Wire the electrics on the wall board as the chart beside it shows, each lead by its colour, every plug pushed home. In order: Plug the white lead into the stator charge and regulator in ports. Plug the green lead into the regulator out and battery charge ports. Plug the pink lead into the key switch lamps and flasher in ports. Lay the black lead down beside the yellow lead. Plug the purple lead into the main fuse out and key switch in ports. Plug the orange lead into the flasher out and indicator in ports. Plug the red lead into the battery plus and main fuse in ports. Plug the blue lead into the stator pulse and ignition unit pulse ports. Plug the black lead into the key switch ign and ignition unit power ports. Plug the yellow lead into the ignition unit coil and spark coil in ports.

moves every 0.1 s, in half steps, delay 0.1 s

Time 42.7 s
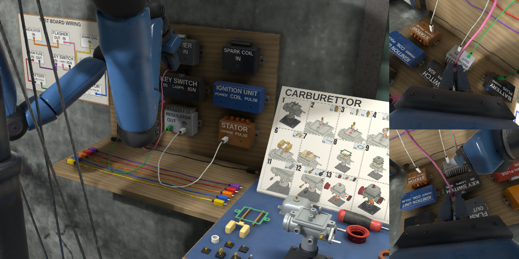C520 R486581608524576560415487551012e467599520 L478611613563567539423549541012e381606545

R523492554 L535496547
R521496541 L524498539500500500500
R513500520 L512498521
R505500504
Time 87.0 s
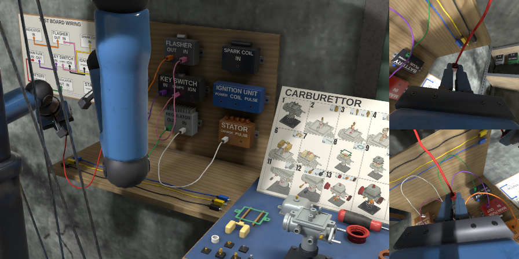C520 R447613587508580559421469553012e464607484 L402637608513573567406530486012e346598506

R414488571503466510500 L518510511502522487500
R413490574506468510500 L519510514501522486500
R416492575508470509500 L523512517499524487500
R424496577506478506500 L528512526498526485500
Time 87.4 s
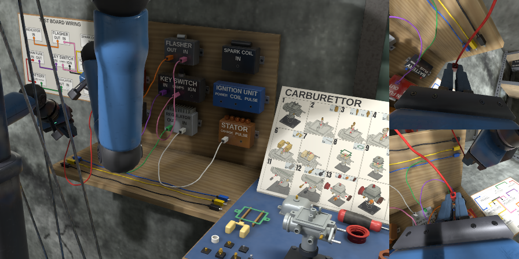C520 R428611602488578561412463530012e459606499 L406639611530571564408538501012e352598502

R437496579504486503500 L531508535497530483500
R466496579498500497500 L535504549497532483500
R497496577491514489500 L539500561497532483500
R517498580490522483500 L545498569497534483500
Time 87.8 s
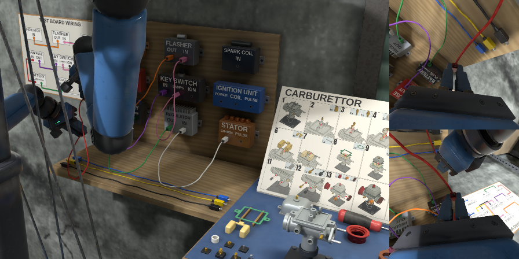C520 R418610619485578561411463525012e453601515 L414641620552567554416550520012e363602509

R530496582491526480500 L549498576497532486500
R541496580495524480500 L553496578498524492500
R549496578503520480500 L554496575498518497500
R550498568507516484500 L548496565499512498500
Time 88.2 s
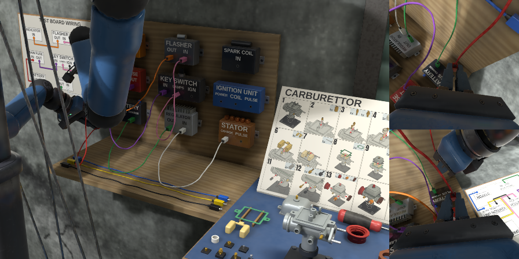C520 R425610637507582557412478542012e446591532 L425641637568562540426557536012e369607532

R546498557509512488500 L542496554500508500500
R538498543509506491500 L536498544
R532500532509504495500 L529498534500502500500
R520500519 L513498520
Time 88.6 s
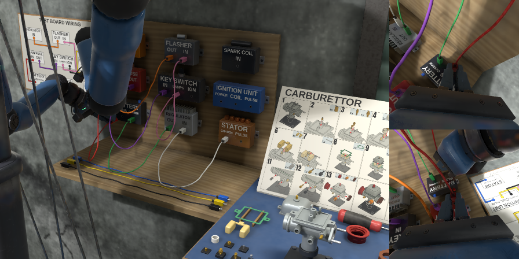C520 R434610649518577561414483548012e446586539 L434640649570562536429558540012e373606549

R506500506502502499500
hold
hold
hold
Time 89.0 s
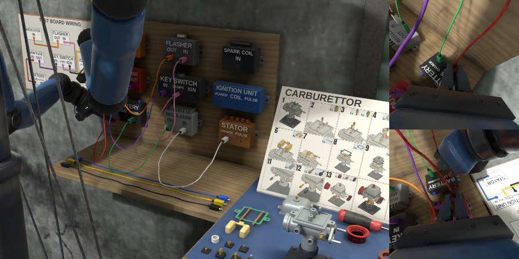C520 R435610651519576562414482548012e447585540 L435640651570562535429558540012e374606552

hold
hold
hold
hold
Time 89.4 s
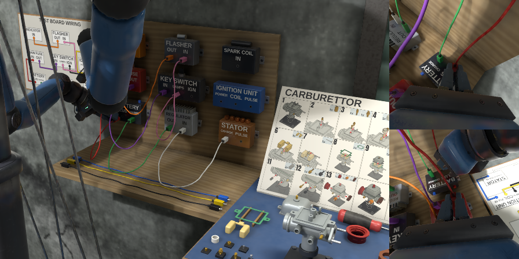C520 R435610651519576562414482548012e447585540 L435640651570562535429558540012e374606552

hold
hold
hold
hold
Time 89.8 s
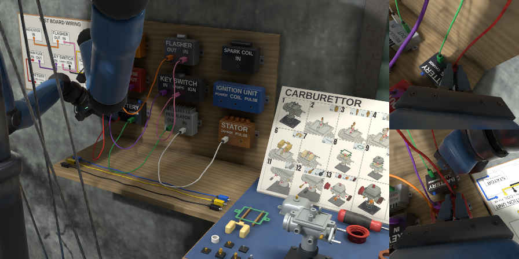C520 R435610650519576562414482548012e447585540 L435640650570562535429558540012e374606552

R506500506 L506500506
R511500515500498500500 L511500515
R513500518 L511498519499500503500
R511498519 L511500519
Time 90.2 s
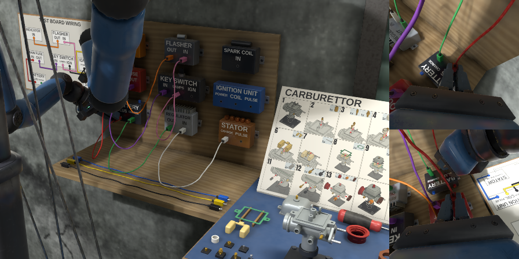C520 R436610652519576562414483548012e447585541 L436640653570562535429557540012e375605554

R510500517 L512502516500500500500
R510504522 L513504520
R513506527502500499500 L517506522
R514508529 L519506526
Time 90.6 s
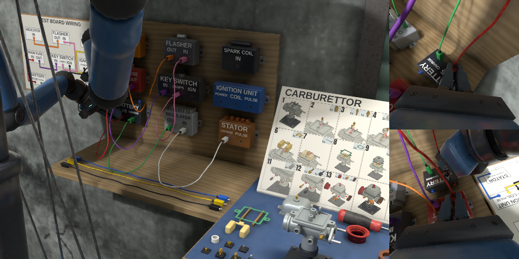C520 R437610654519576562414483548012e448583544 L437640654569563535428557540012e376604558

R514508529 L518508524
hold
hold
hold
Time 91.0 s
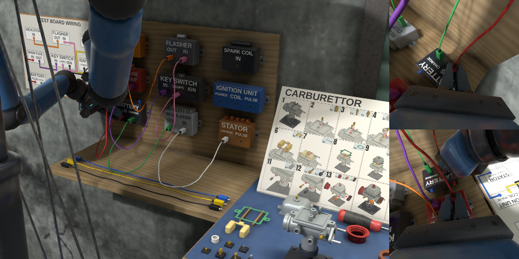C520 R438610655520576562414483548012e448582545 L437640655569563535428557540012e376604559

R503504510 L507504508
R499500498 L499500498
R498500497 L501500497
R501500497
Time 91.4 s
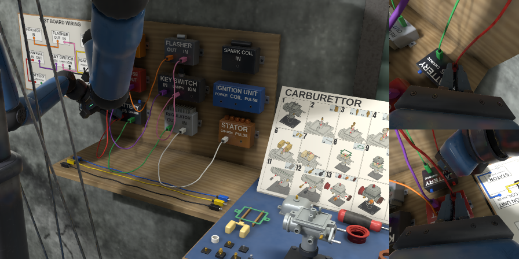C520 R438610655519576562414483548012e448583543 L437640655570563535428557540012e376604558

L502500499
hold
R502500499498500501510 L502500499500500500510
R501500497498500501509 L502500499500500500509
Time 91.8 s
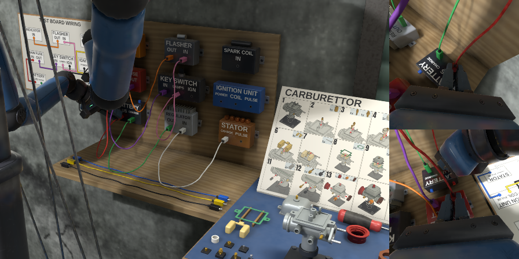C520 R438610655519575563414483548012e448583543 L437640655570563535428557540012e376605557

hold
hold
hold
R499498498500500500500
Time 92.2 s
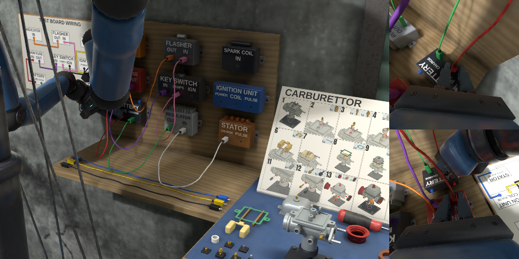C520 R438610655519576562414483548021e448583543 L437640655570563535428557540021e376605557

R499498498 L498498497
R491492484 L488494486
R484486468 L473488472
R475484452499498503500 L462486457
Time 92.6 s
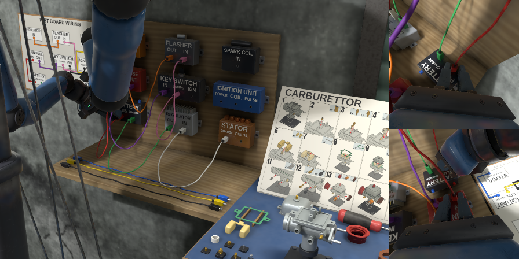C520 R437609652519576562414483548021e447584542 L435639653569563535428557540021e375605556

R465486442497496506500 L458490446500496500500
R453498432492490511500 L456500433500492500500
R444510426488486516500 L451510422500490500500
R443516419493480520500 L448514415502482503500
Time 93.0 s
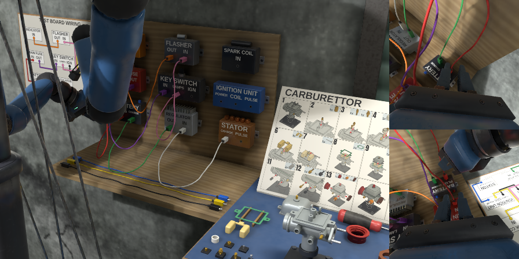C520 R428607639511579560413479544021e446589535 L426638640568563538427557537021e371607542

R449516417498474522500 L449514414502476508500
R463514418505474520500 L454510418504472511500
R479508422510476517500 L460504429504468516500
R500508427508484514500 L465500442503466517500
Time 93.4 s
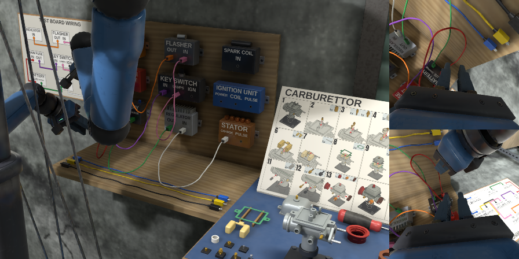C520 R418610621489579561410466528021e450598521 L415641622555566551417551523021e366605517

R520510434506496510500 L470500455502466515500
R546514442500512504500 L479502471502466515500
R568518446495522498500 L485502481502466515500
R578522447495530496500 L490502490501468513500
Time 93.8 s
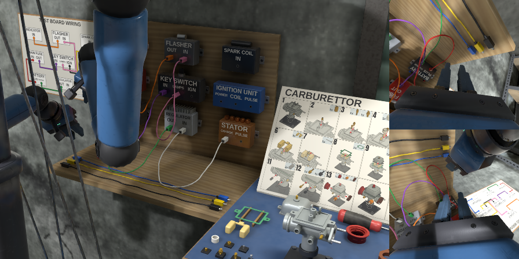C520 R425612607485576563413460528021e457604505 L409641613532570564408540501021e355600505

R582524447494536494500 L493500495500470512500
R581524448496538493500 L496498500499472510500
R577522452498538492500 L497498502497474511500
R574522456498538492500 L497500502498476508500
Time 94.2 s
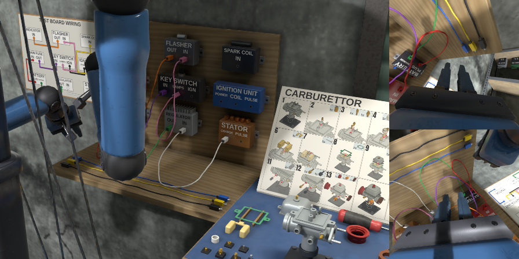C520 R442618595505578562422464551021e462607492 L408641612511573568407532481021e348601511

R571522458495538491500 L498500501498476508500
R567522460495538491500 L499500503498478508500
R565520461495538491500 L500500504497480506500
R566520463495538491500 L498500505495480507500
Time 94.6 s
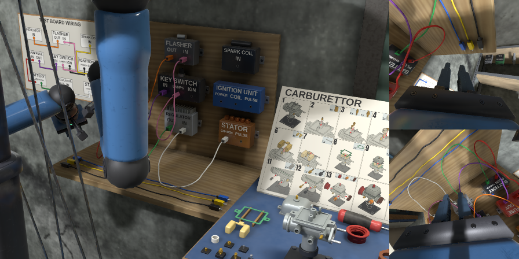C520 R458622586526579556437470572021e464607484 L407641612495574567410526465021e351603519

R566520463495536491500 L500500504495480507500
R566520463493536492500 L500500504495480507500
R565520464492536493500 L500500504497480506500
R565520466493536495500 L497500504497480506500
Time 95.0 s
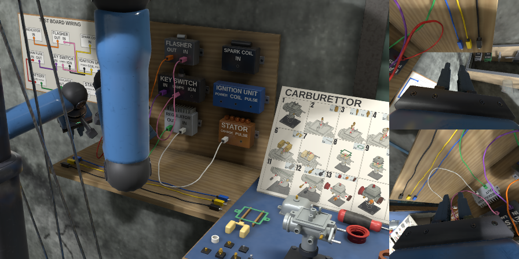C520 R472627578544579542458476588021e465607480 L407641613481575563416520450021e356605525

R565520466493538495500 L498500505495480507500
R565520466492538493500 L498500505495480507500
R566520467492536493496 L500502504494480506496
R566522467491536496500 L500504504496480505500
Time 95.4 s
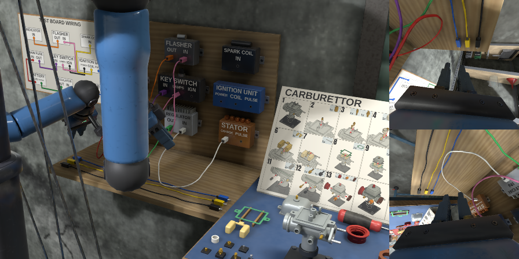C520 R487631570557579523483483597021e465607480 L407641614468576557423514438021e363607531

R565522466491536496500 L499504507496480505500
R567522465491536496500 L499504507494480506500
R568524466492536498500 L499506507494480506500
R567528469490536499500 L500510504494480506500
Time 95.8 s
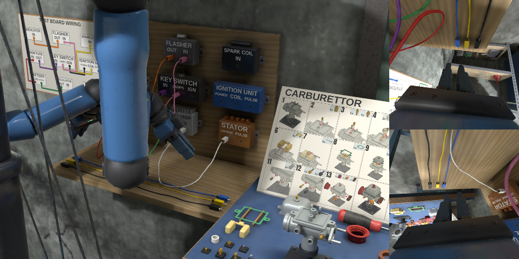C520 R502636563562578501510490599017e464607483 L407642616457577548433509426017e370607537

R566532467490536499500 L500514504493480504500
R563536469490534499500 L499518507493480504500
R559540474491532500500 L499524507495482503500
R550546479494528501500 L500534504495486503500
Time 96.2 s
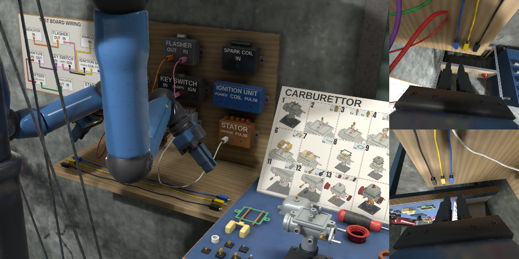C520 R516644556560577479536497593017e465607489 L407646617448577537445503416017e377607542

R539552483496520500500 L499542503497488502500
R520550491497512499500 L501544502498494501500
R506542499 L500542500
R500524500 L500524500500500500500
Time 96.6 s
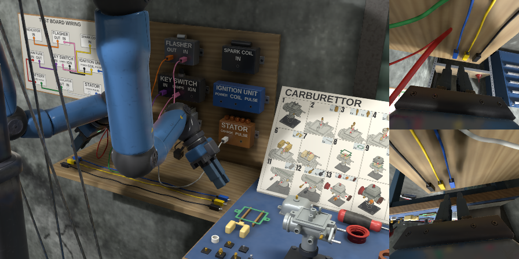C520 R523655553556577468549500587017e467606495 L407655618444577531451500413017e380606546

hold
L500500500
hold
hold
R500512500500502500500 L500514500500502500500
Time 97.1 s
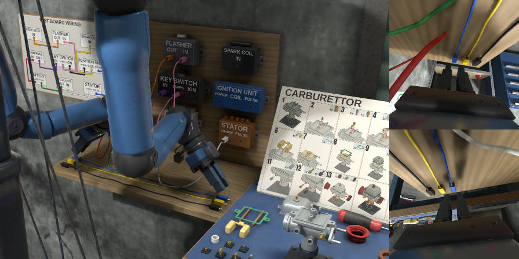C520 R523657553556577469549500587017e467606495 L407657618444577531451500413017e381606546

R497526499 L500528500
R497530499500502500500 L501530502
R497524499 L501524502
R500514500 L500514500
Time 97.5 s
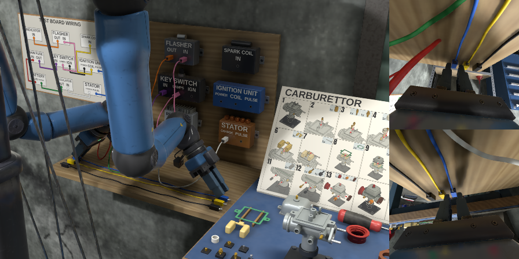C520 R523662553556577468550500587017e468606496 L407662618444577532451500413017e381606546

hold
hold
R499498498500500500483 L499498498500500500483
hold
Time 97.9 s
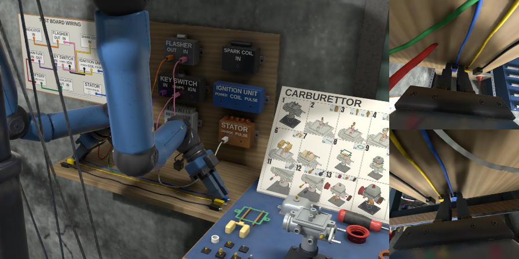C520 R523664553556577468550500587017e468606496 L407664618444577532451500413017e381606547

R500500500
hold
hold
hold
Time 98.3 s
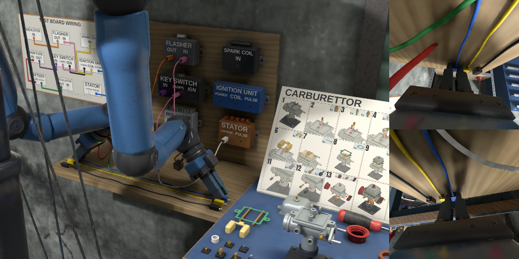C520 R523663553556577468550500587012e468606496 L407664618444577532450500413012e381606547

hold
hold
R500480500 L500480500
R500460500 L500460500500502500500
R497444495500498500500 L497444495500504500500
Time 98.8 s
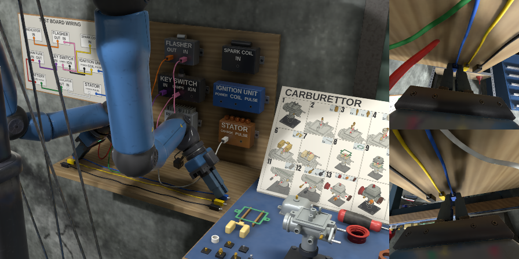C520 R523660553556577468550500587012e468606496 L407661618444577532450500413012e381606546

R493438483500492500500 L491438484500506500500
R480444465500482500500 L481444462500514500500
R472452449499474498500 L478456444500522500500
R477454451501468497500 L493464438502530499500
